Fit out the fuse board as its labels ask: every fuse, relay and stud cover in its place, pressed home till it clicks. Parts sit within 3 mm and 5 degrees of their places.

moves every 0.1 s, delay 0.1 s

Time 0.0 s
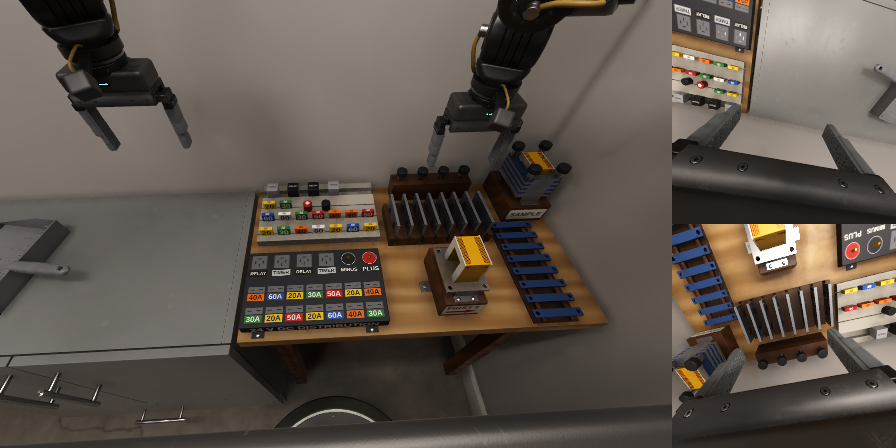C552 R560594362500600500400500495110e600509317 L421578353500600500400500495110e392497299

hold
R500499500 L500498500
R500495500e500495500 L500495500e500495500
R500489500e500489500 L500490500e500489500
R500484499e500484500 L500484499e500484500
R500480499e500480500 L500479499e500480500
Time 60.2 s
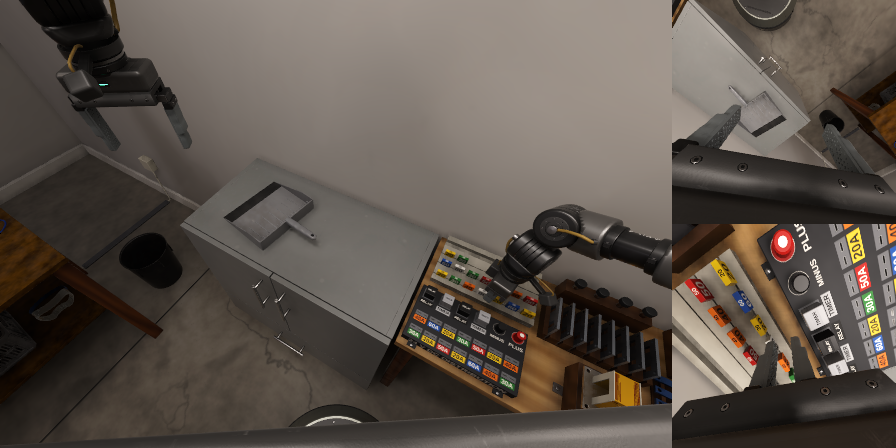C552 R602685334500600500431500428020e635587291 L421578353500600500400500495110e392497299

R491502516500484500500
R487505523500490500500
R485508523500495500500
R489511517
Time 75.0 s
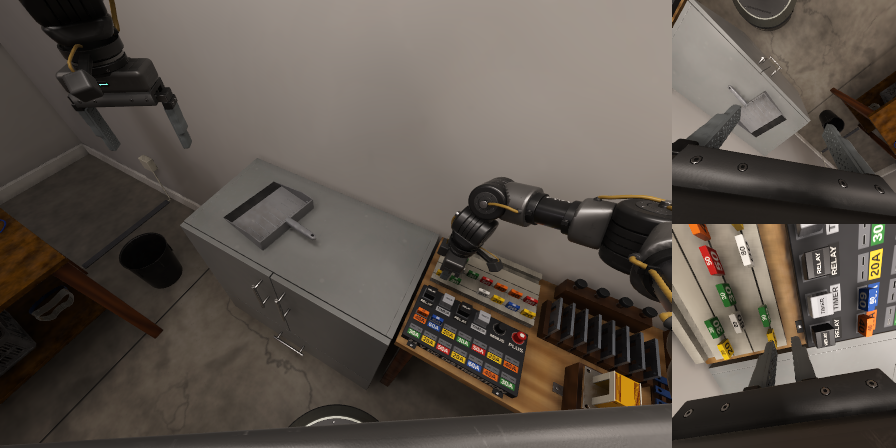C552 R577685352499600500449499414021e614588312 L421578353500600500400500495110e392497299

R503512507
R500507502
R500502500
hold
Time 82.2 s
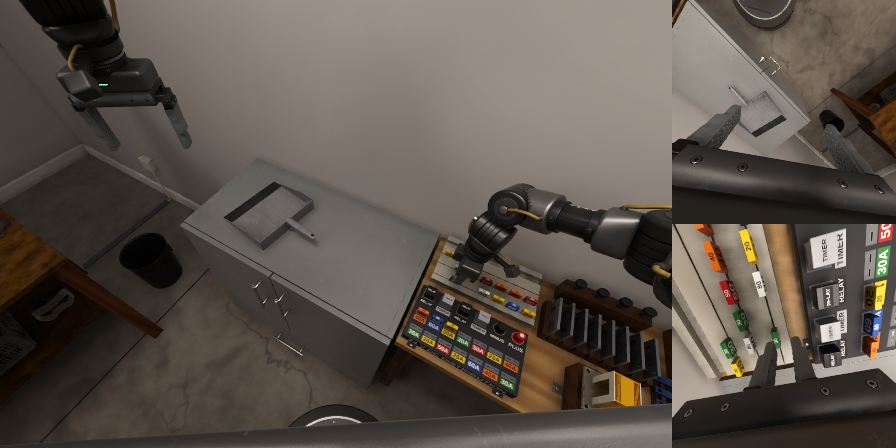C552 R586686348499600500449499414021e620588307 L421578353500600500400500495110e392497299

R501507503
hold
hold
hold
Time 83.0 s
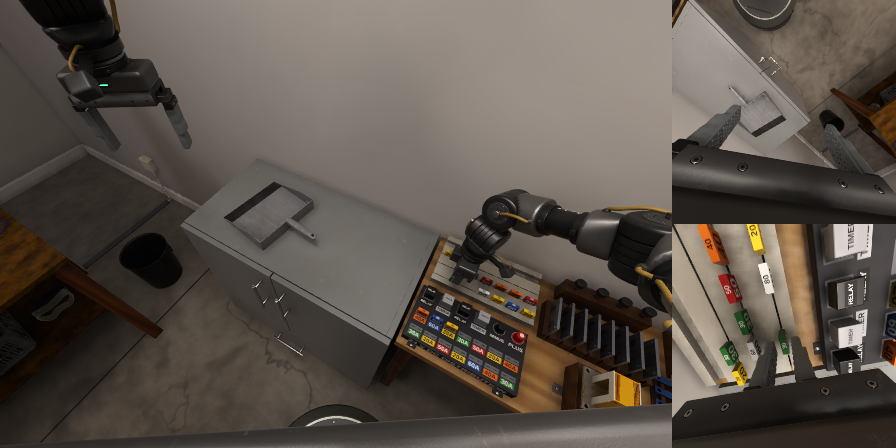C552 R587693350500600500449500414021e617590308 L421578353500600500400500495110e392497299

R500509500
hold
hold
R500500499500500500479
hold
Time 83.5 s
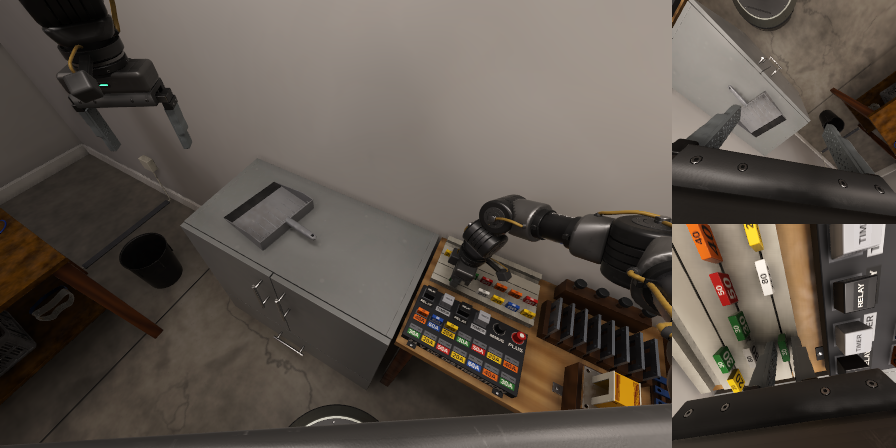C552 R587696350500600500449500414021e616592308 L421578353500600500400500495110e392497299

hold
R500499500
hold
hold
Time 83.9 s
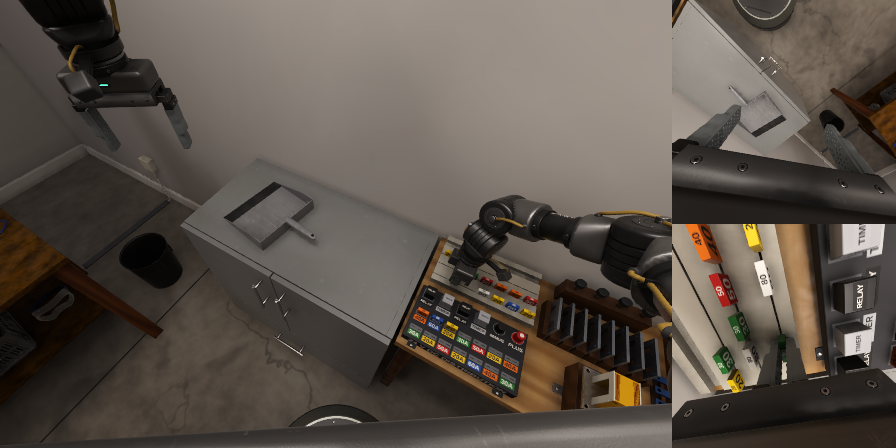C552 R587696350500600500449500414008e616592308 L421578353500600500400500495110e392497299

R500499500
R500492500
R500484499
R499475493
R498471484
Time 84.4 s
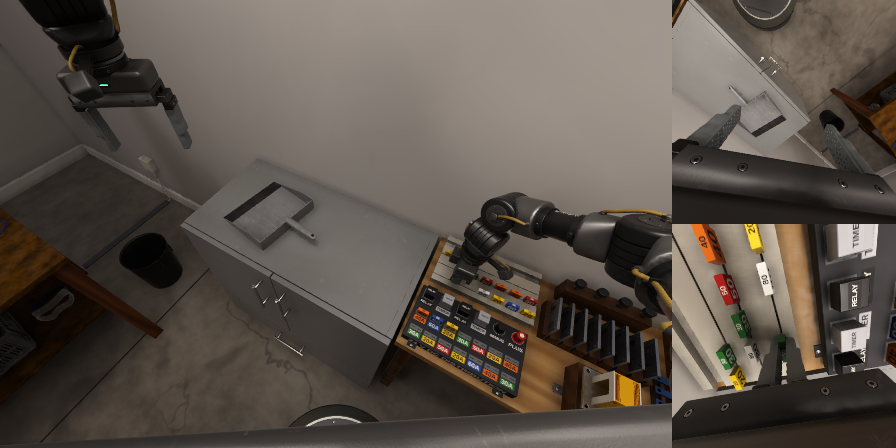C552 R587693350500600500449500414008e617591308 L421579353500600500400500495110e392497299

R498474470
R497482459
R496492452
R496498450e519499481
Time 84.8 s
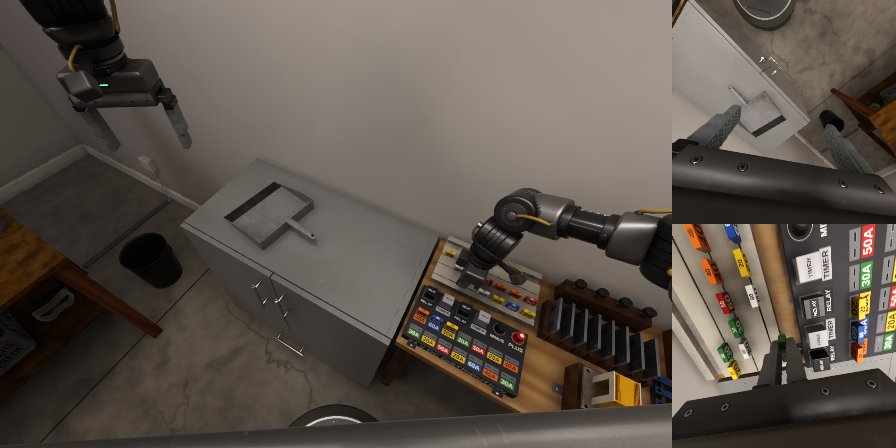C552 R586683340500600501449501414008e626586303 L421579353500600500400500495110e392497299

R496501449e516500482
R496503451
R496509458
R497515467
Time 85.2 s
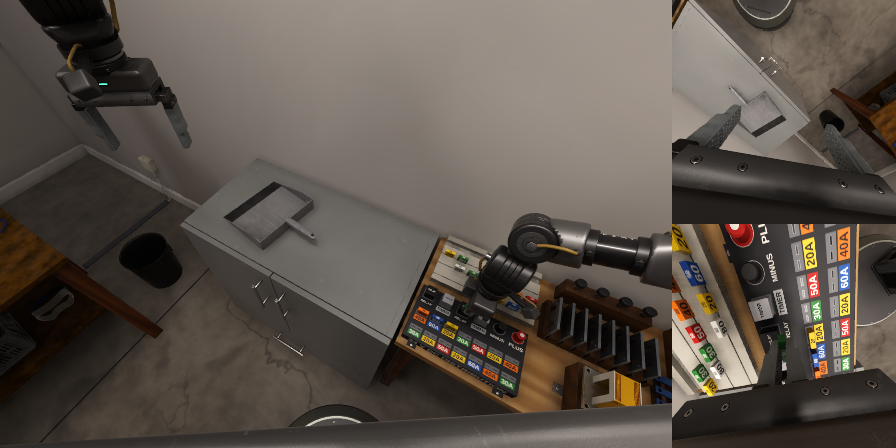C552 R584682320500600500449500414008e633586295 L421578353500600500400500495110e392497299

R498518480
R500516491
R500510498
hold
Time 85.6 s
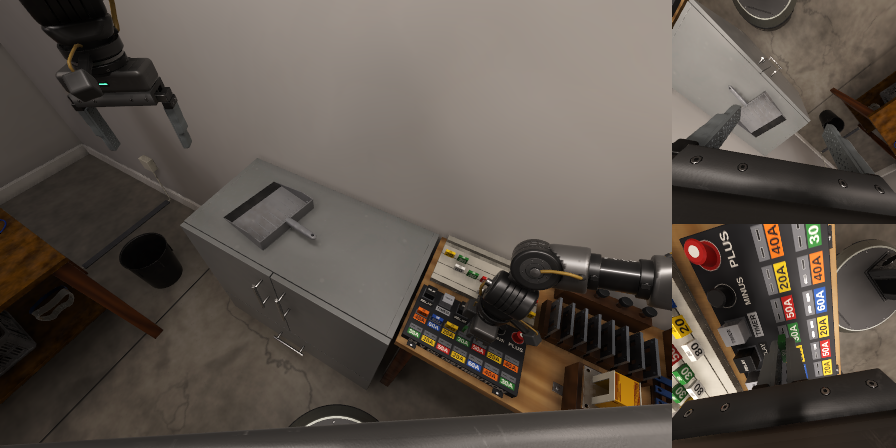C552 R583689311500600500449500414008e634590291 L421578353500600500400500495110e392497299

hold
hold
R500502499
R500505500
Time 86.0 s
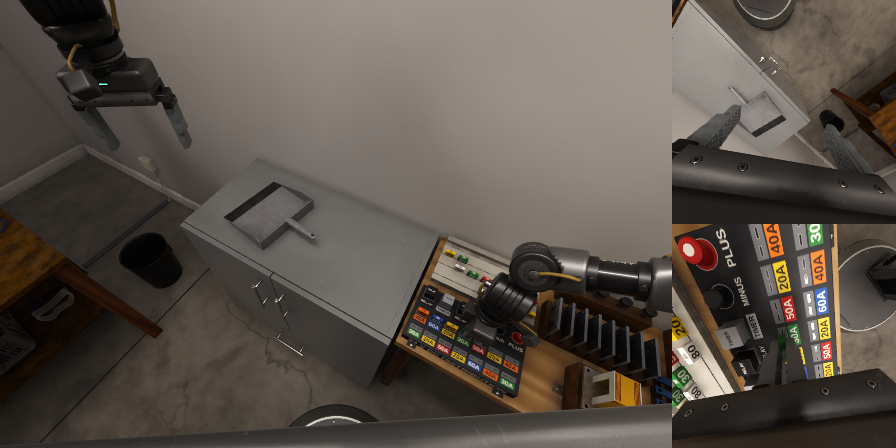C552 R583690310500600500449500414008e634591291 L421578353500600500400500495110e392497299

R500506500
R500506500
R500509500
R500513500
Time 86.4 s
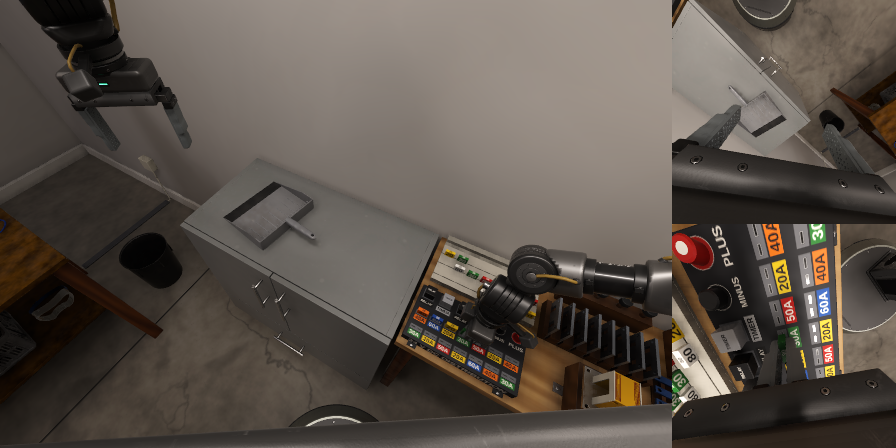C552 R583692310500600500449500414008e634592290 L421578353500600500400500495110e392497299

R500515500
R500515500
R500513500
R500511500
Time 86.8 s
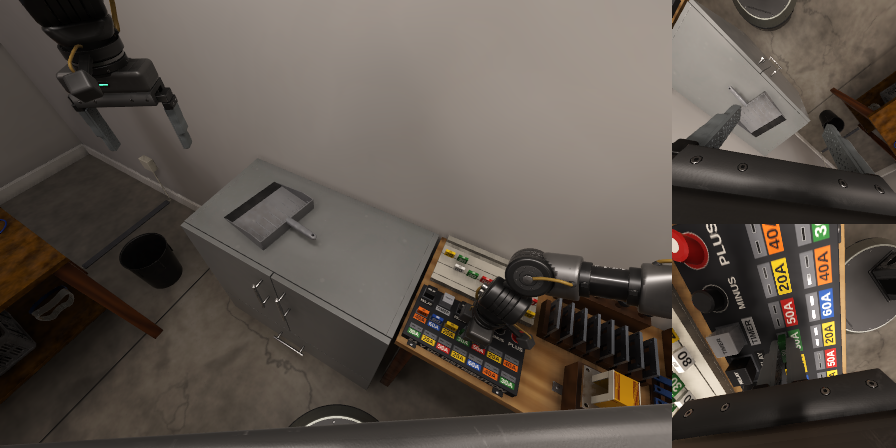C552 R584694311500600501449501414008e633593291 L421578354500600500400500495110e392497300

R500505500
R500500500
R500498500
hold
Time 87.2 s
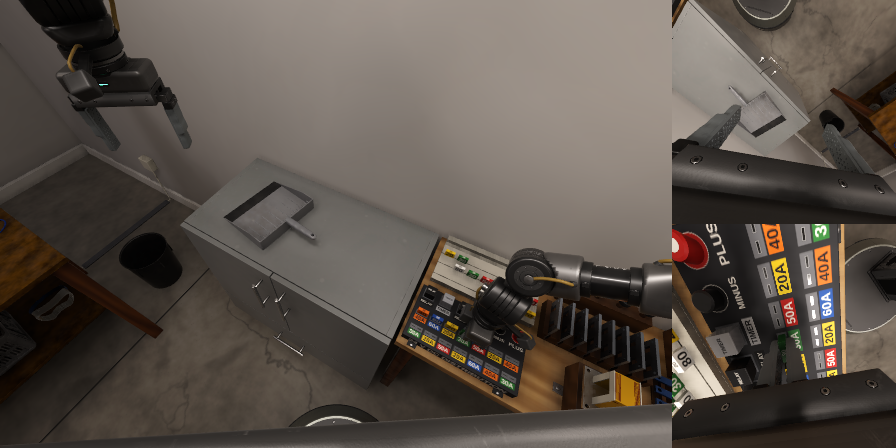C552 R583694310500600500449500414008e633593290 L421578353500600500400500495110e392497299

hold
hold
hold
R500498500500500500510
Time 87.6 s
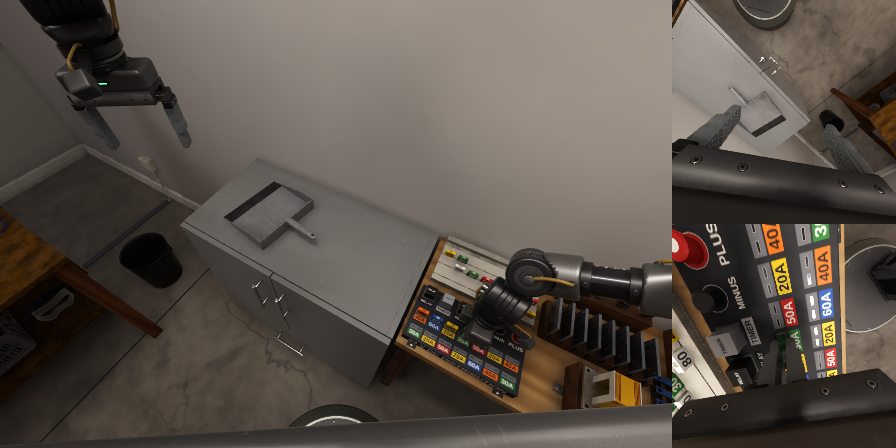C552 R584694310500600500449500414008e633593290 L421578353500600500400500495110e392497299

hold
hold
hold
R500495499
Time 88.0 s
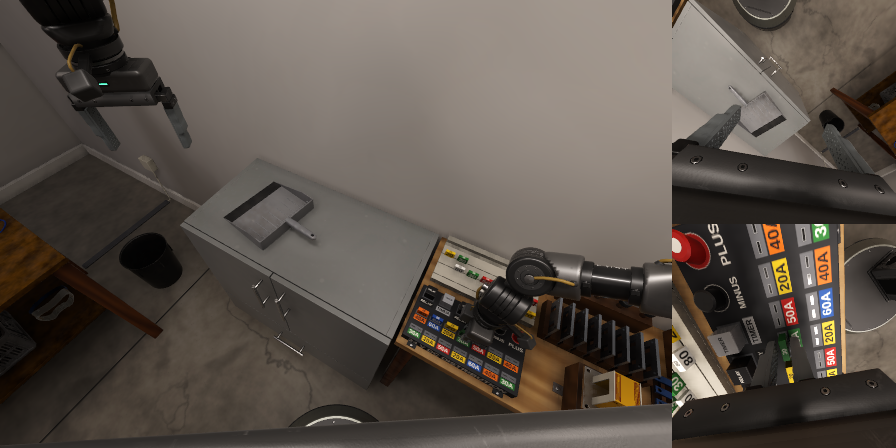C552 R584694310500600500449500414018e633593290 L421578353500600500400500495110e392497299

R500487500
R502479504
R507474510
R515478522500500500503
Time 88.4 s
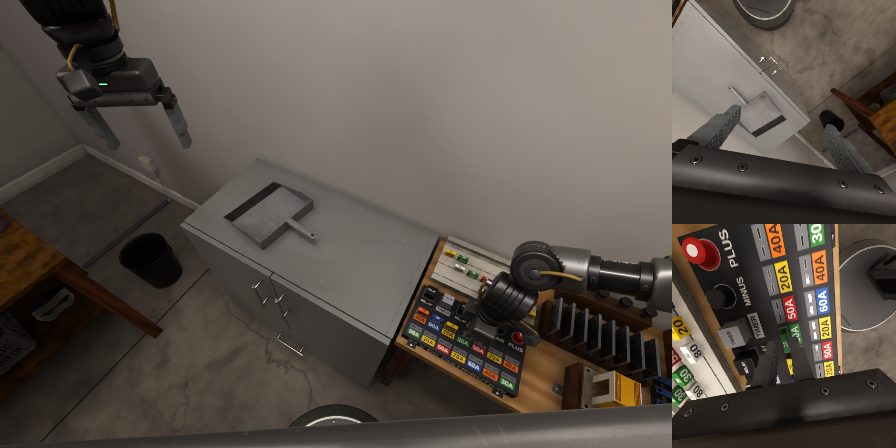C552 R584688311500600500449500414018e634591290 L421578353500600500400500495110e392497299

R523488534e503483507
R529496544
R531499548
R531500547
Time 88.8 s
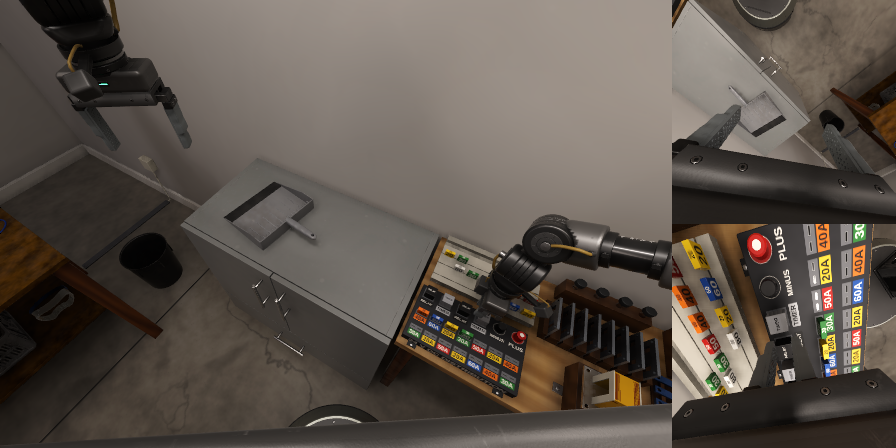C552 R593683326500600500449500414021e636584293 L421578353500600500400500495110e392497299

R531500546
R529503543
R525508539
R518513528500500499500
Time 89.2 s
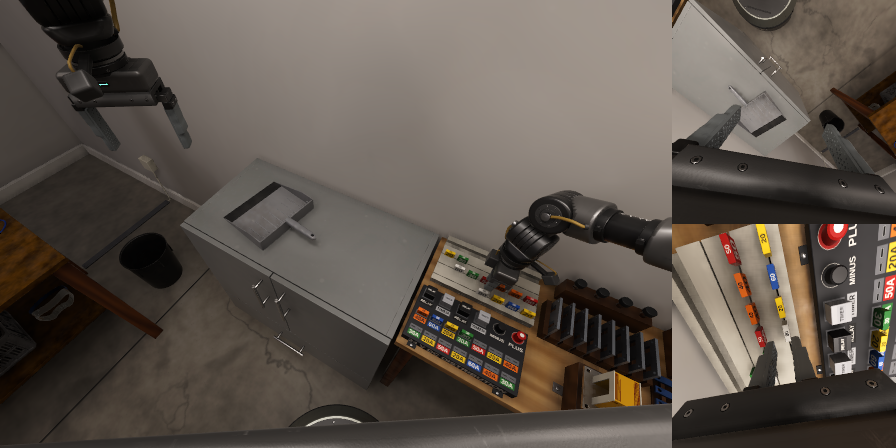C552 R605684343499600500449500414021e633583297 L421578353500600500400500495110e392497299

R511515516
R504512507
hold
hold
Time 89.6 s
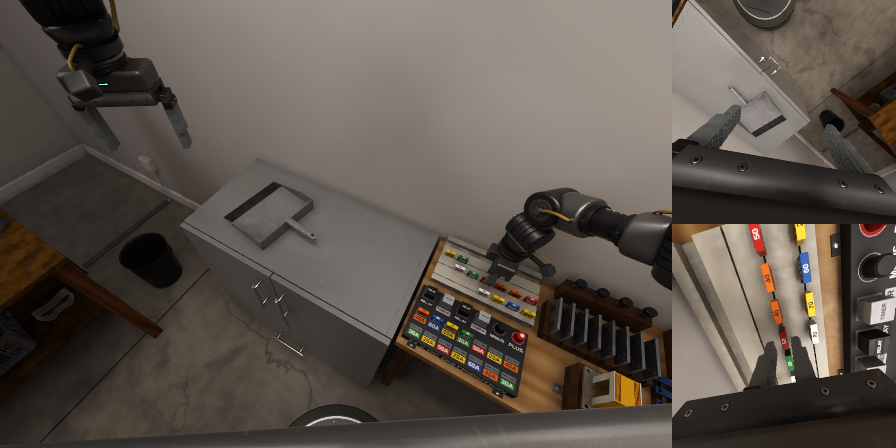C552 R609689349500600500449500414021e627586302 L421578353500600500400500495110e392497299

R500500499
hold
R500501500
R500507500
R500513499
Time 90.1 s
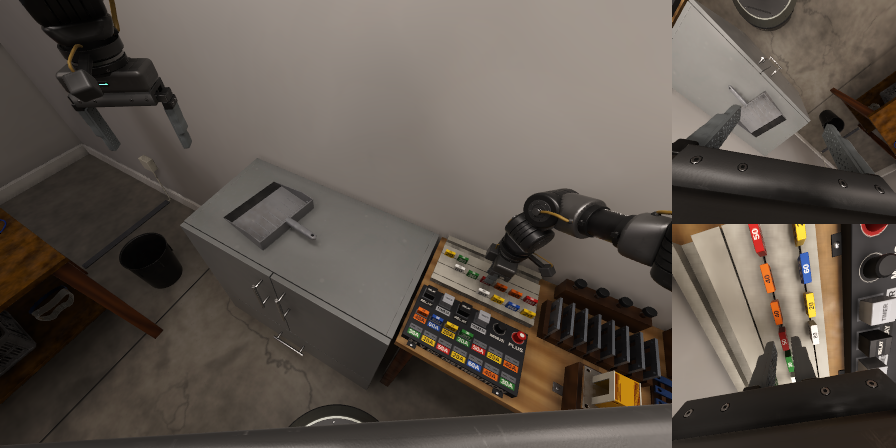C552 R609689349500600500449500414021e627586302 L421578353500600500400500495110e392497299

R500516499
R500513500
R500508500
hold
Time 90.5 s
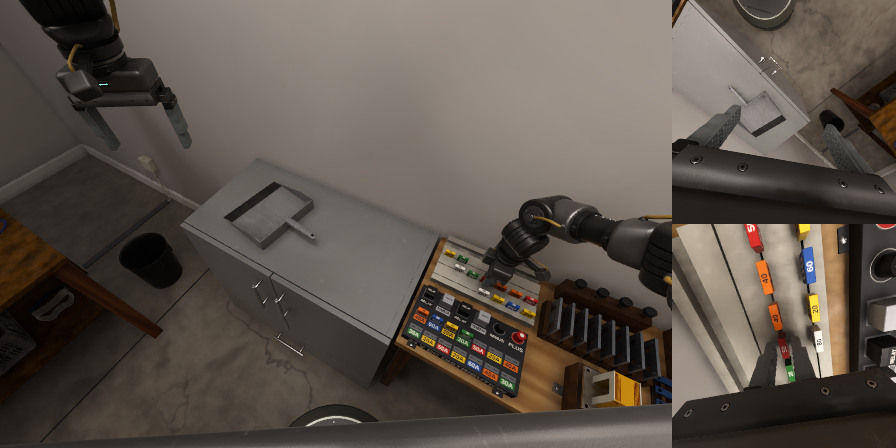C552 R609695349500600500449500414021e625589302 L421578353500600500400500495110e392497299

hold
R500500500500500500479
hold
hold
